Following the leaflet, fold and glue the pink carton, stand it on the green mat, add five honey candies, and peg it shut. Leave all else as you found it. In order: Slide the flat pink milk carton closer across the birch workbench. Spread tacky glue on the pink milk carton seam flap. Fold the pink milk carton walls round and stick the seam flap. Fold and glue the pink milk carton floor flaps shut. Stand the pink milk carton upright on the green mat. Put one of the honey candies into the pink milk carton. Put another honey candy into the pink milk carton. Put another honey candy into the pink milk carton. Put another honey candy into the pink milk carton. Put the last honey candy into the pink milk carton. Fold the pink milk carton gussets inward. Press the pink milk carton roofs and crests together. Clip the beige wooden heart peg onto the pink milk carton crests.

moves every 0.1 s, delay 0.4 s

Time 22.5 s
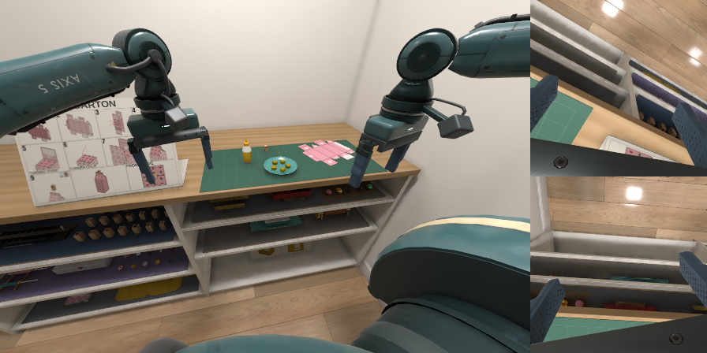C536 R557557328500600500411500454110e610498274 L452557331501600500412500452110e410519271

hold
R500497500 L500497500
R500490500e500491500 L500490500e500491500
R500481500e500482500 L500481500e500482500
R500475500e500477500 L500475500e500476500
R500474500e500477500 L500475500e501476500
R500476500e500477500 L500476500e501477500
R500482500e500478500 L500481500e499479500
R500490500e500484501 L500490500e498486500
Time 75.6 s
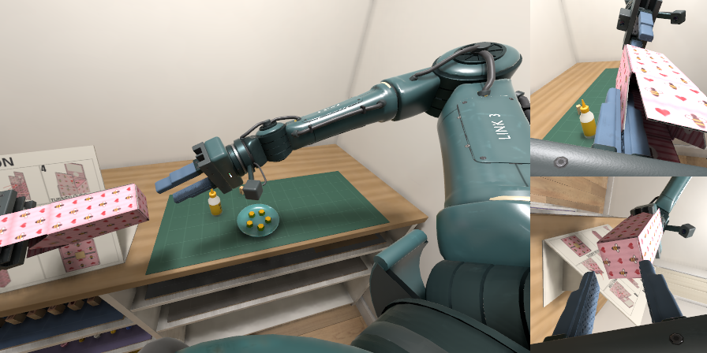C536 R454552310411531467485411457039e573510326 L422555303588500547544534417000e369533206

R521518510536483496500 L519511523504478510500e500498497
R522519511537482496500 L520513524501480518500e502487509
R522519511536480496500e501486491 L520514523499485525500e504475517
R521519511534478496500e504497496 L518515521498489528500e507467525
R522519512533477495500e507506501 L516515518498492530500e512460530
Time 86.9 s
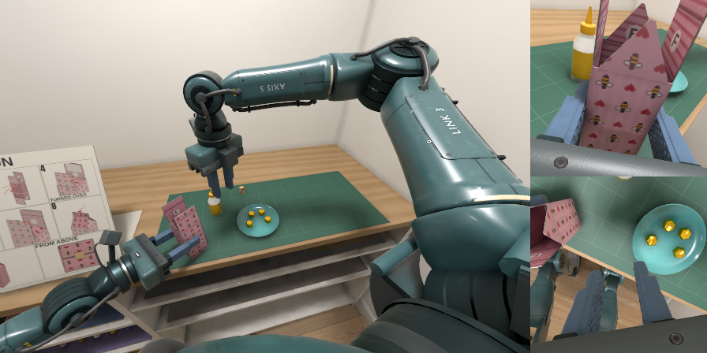C536 R476570332498600500559501581029e551510330 L451596321560517578579499439051e376574217

R522531510500498500500e516512498
R508511504
hold
hold
R500500500
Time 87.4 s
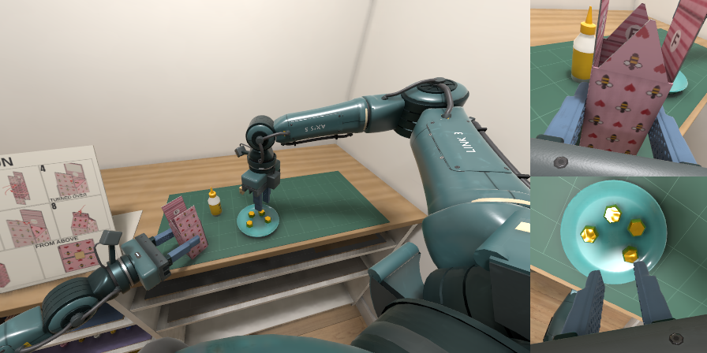C536 R498593342499600500554501584029e571522331 L451596321560517578579499439051e376574217

R500502500
R500512500500501500500
R500523500500502500500
R499530500500503500500
R499528500500502500486
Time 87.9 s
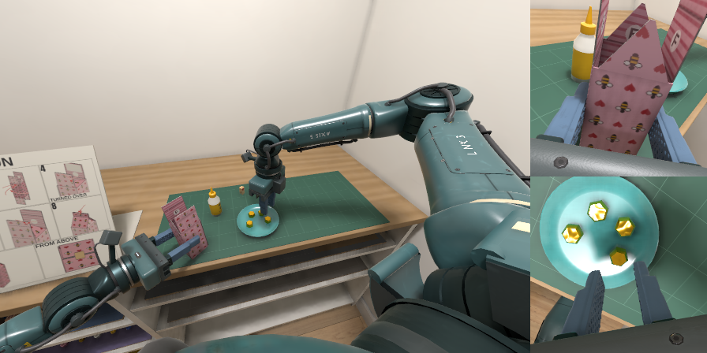C536 R500596343499600500553500585029e572523331 L451596321560517578579499439051e376574217

R500518500
R500507500500501500500
hold
hold
hold
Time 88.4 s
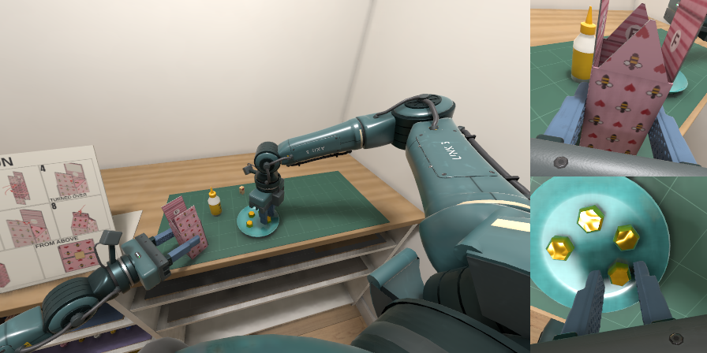C536 R500608343499600500556500583025e570528332 L451596321560517578579499439051e376574217

R500497500
R498480500
R494461498
R482452493e491477498
R470452487500501500500e477474500
R461452483500502500500e468472500
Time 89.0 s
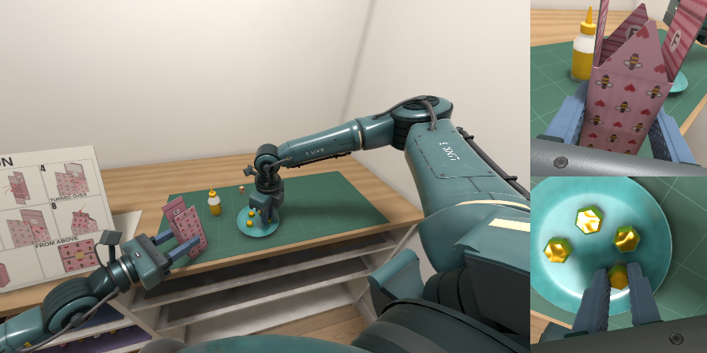C536 R499606343499600500557500582018e570528332 L451596321560517578579499439051e376574217

R457453481500503500500
R455456480
R454462479499502500500
R452470478499502500500
R451478478500502500500
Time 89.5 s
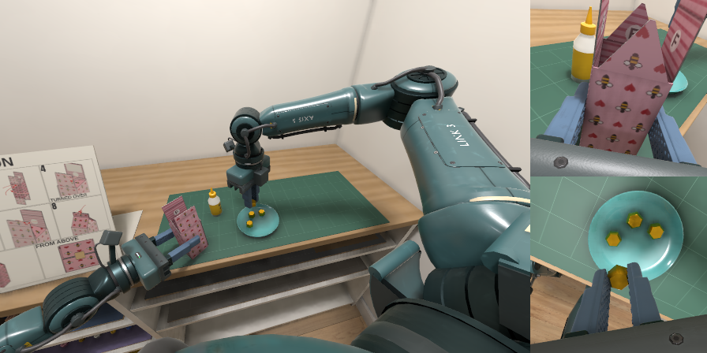C536 R487583337499600501558500581018e563518332 L451596321560517578579499439051e376574217

R452489478
R456499480500501501500
R467514486
R480526492500501500500e479508498
R492537497e488512502
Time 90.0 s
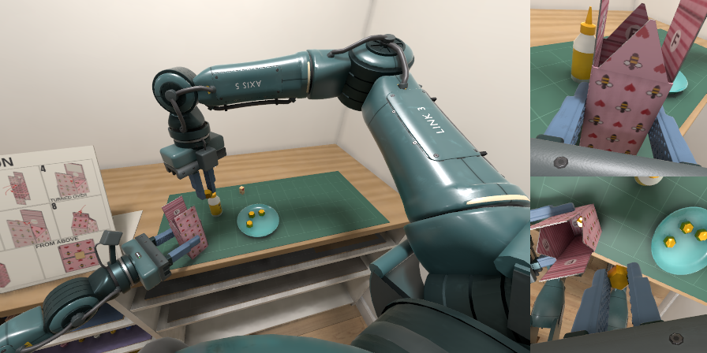C536 R462567325500600500561500579018e540508329 L451596321560517578579499439051e376574217

R497539499
R500527500
R500510500500500501500
hold
R501500500
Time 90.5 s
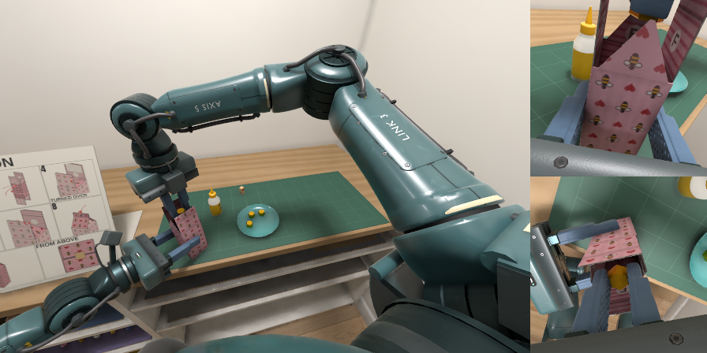C536 R450578320500600500562500578018e524511327 L451596321560517578579499439051e376574217

hold
R500500500500500500508
hold
hold
hold
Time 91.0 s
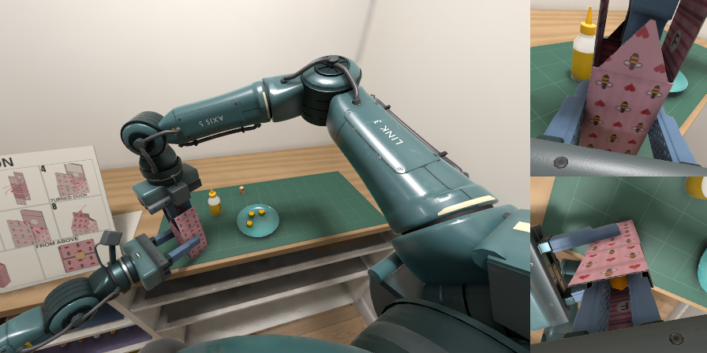C536 R450583320499600500562501578018e523514328 L451596321560517578579499439051e376574217

R500497500
R501479501
R503460502500498500503
R513459507500490500500
R525473513500480500500
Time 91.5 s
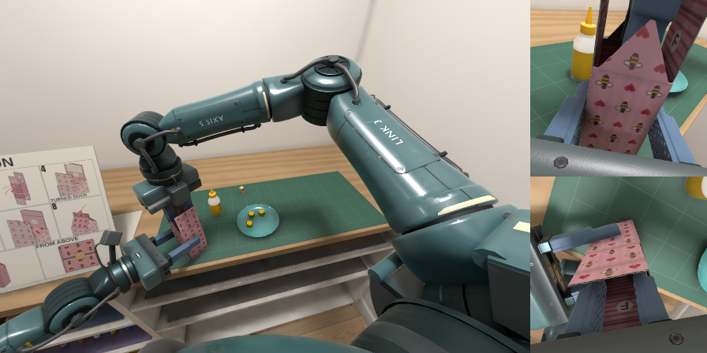C536 R450583320499600500562501578026e523514328 L451596321560517578579499439051e376574217

R539491520500469500500
R547505524500461500500
R547519523500458499500
R541529520500459499500e539520508
R533539517500460499500
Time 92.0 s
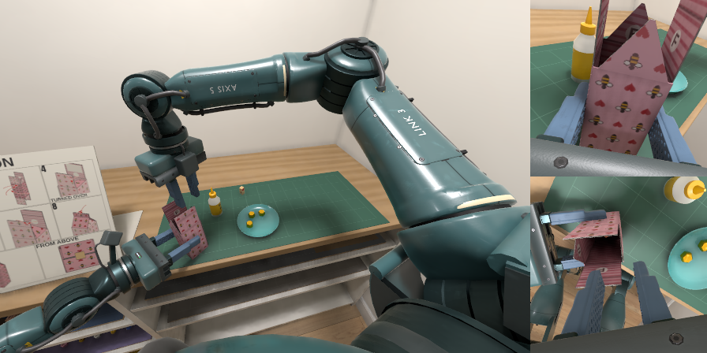C536 R457568323499600500546500589029e530509328 L451596321560517578579499439051e376574217

R529546515500461500500
R527549513500462500500
R525546511500465500500
R515529507500477500500
R505511503
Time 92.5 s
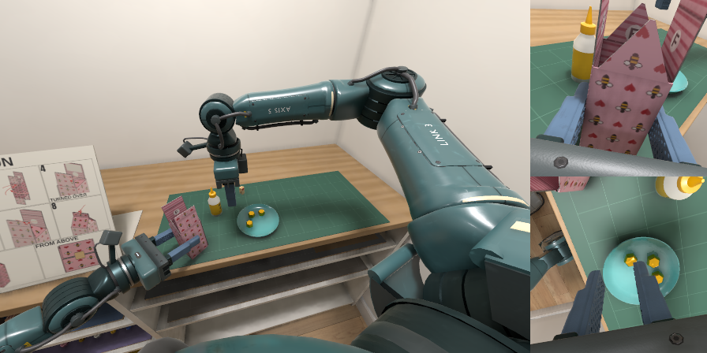C536 R478581334499600500475500597029e552518333 L451596321560517578579499439051e376574217

hold
hold
R500500500
hold
R500507500
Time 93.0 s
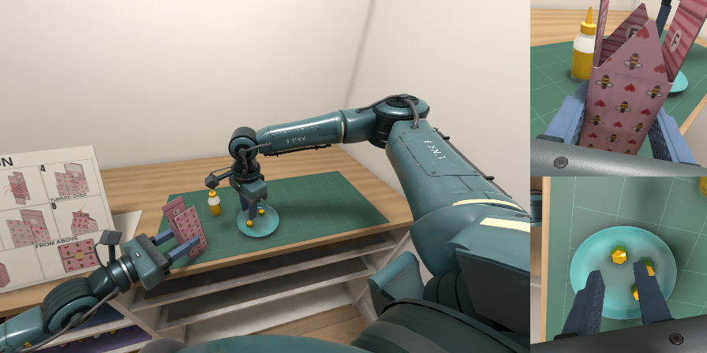C536 R486596338499600500439499579029e561529335 L451596321560517578579499439051e376574217

R500518501500501500500
R500527501500502499500
R500530500500502500500e496509502
R500524500500502500487
R500512501
hold
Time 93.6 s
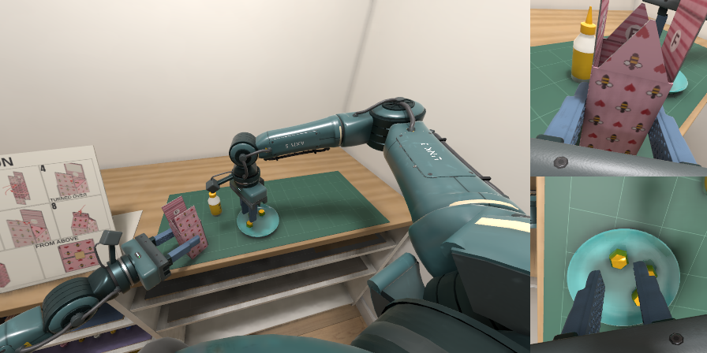C536 R486601338499600500439499580029e560530335 L451596321560517578579499439051e376574217

hold
hold
hold
R499489499500501500500
R498469499500503500500
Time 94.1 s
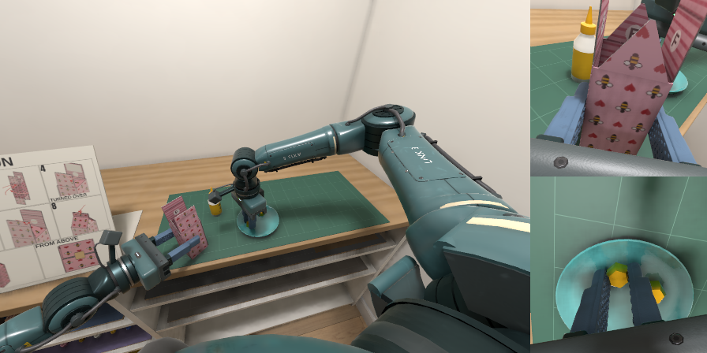C536 R486609338499600500441500581018e559533336 L451596321560517578579499439051e376574217

R490452496500511500500
R479447490500524500500
R469446485500535500500
R465446483500542500500e468467494
R462449481500545500500e463466491
R459456479500545500500e459469488
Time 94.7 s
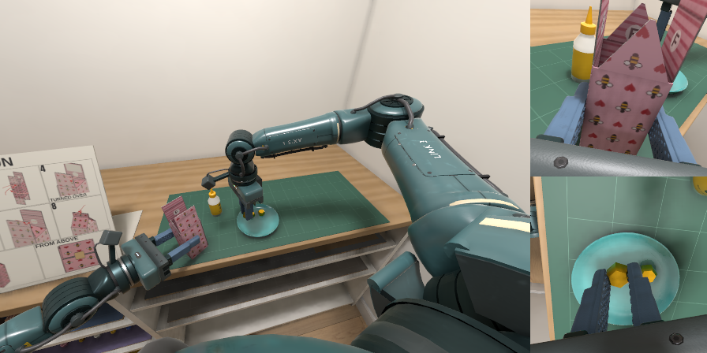C536 R484595337499600500451499587018e559529335 L451596321560517578579499439051e376574217

R456469478499543500500e456476487
R455483478500540500500
R461501481500532500500
R474518487500522500500
R486532494500512501500
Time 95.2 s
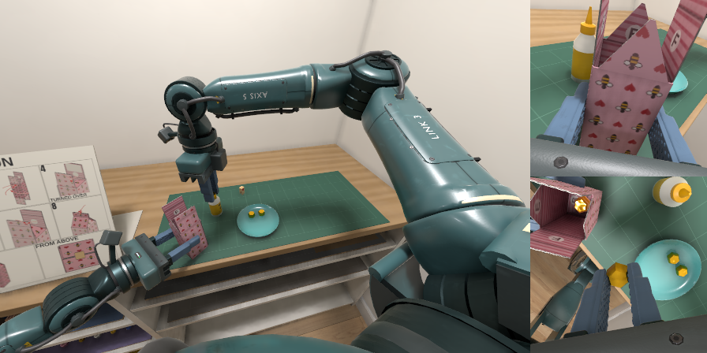C536 R462568326499600500531500595018e537510330 L451596321560517578579499439051e376574217

R495540498500505501500
R499535499
R501519500
hold
R500500500
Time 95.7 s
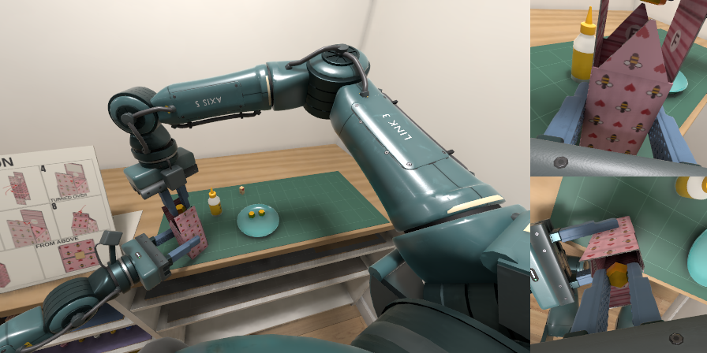C536 R450578320499600500562500578018e524513328 L451596321560517578579499439051e376574217

hold
hold
R500499500500500500507
hold
R500500500
hold
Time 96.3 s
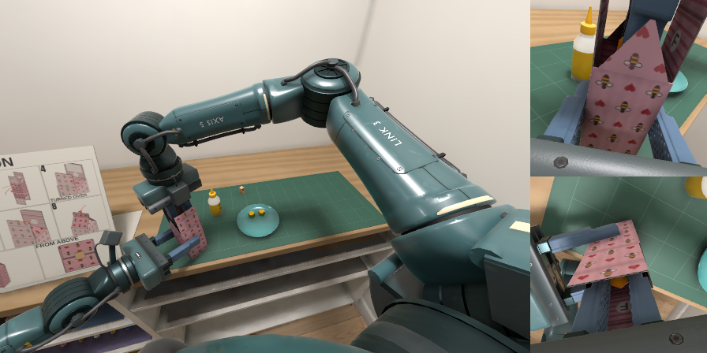C536 R450583320499600500562501578018e524515329 L451596321560517578579499439051e376574217

R500497500
R501476501500501500500
R505456504500504500503
R519458513500514500500
R534475523500525500500e535484501
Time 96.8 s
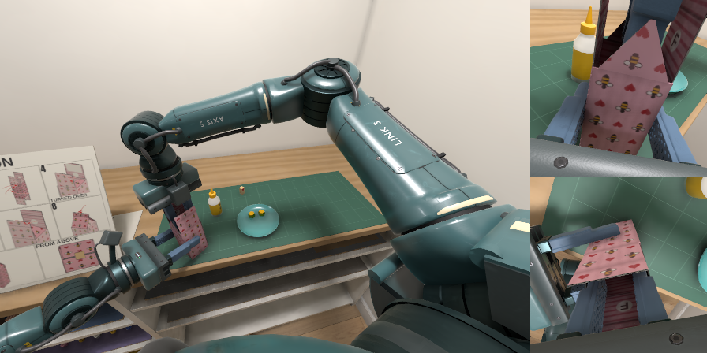C536 R450583320499600500562501578025e524515329 L451596321560517578579499439051e376574217

R548494532500535500500e547490504
R554506536500542500500e551497504
R553519535499545499500e549504504
R548528531499545499500
R542538527500545499500
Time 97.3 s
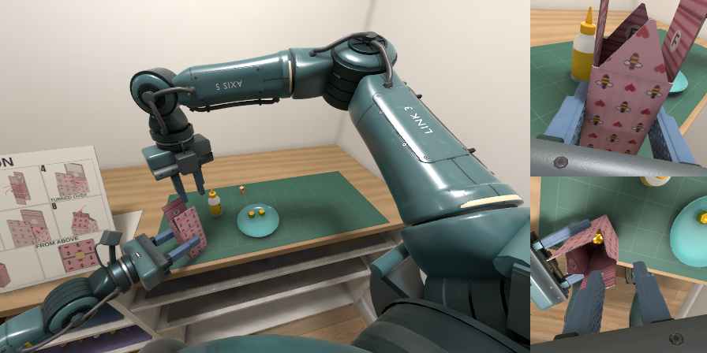C536 R460567326499600501580501560028e533507328 L451596321560517578579499439051e376574217

R538545524500546500500
R535550523500546500500
R532548521500543500500
R521531513500528499500
R508511505
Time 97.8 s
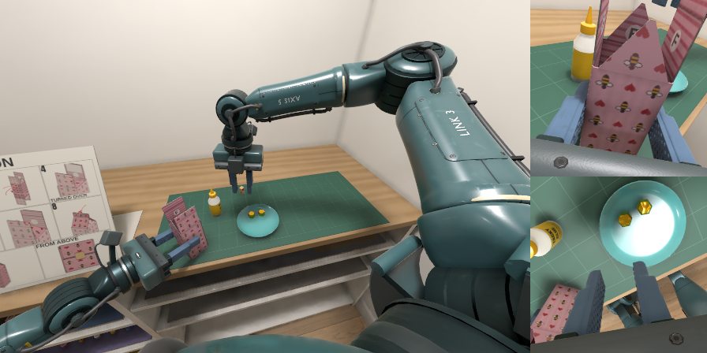C536 R485581343499600500599501483028e556510330 L451596321560517578579499439051e376574217

hold
hold
hold
R499512500500501500500
R499524500e499516505
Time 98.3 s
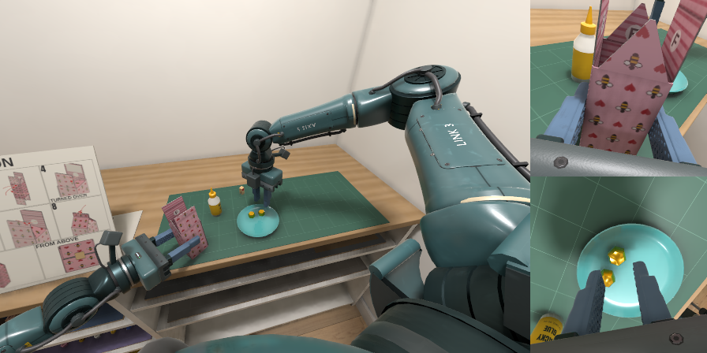C536 R495596350499600500578501438028e564517331 L451596321560517578579499439051e376574217

R499531500500502500500e499524507
R500528500500502500487
R500518500
hold
hold
hold
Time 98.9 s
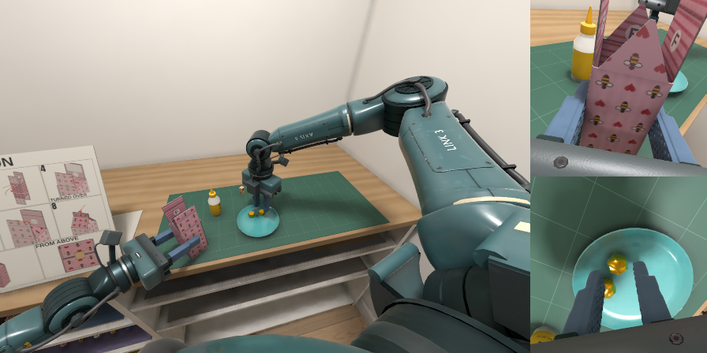C536 R495604350499600500578500437028e563522333 L451596321560517578579499439051e376574217

hold
R499499500500499500500
R498483499500498500500
R495463497500494500500
R484451490500482500500
R473451483500469500500
R464452477500459500500
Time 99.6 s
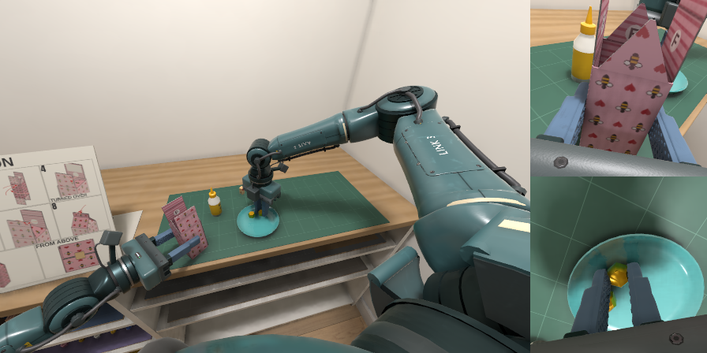C536 R495608350499600500577500437018e563525334 L451596321560517578579499439051e376574217

R461453475500454500500
R459456474500453500500e466483497
R458461473500454500500e463484495
R456470472500456500500e460488495
R455479471500459500500
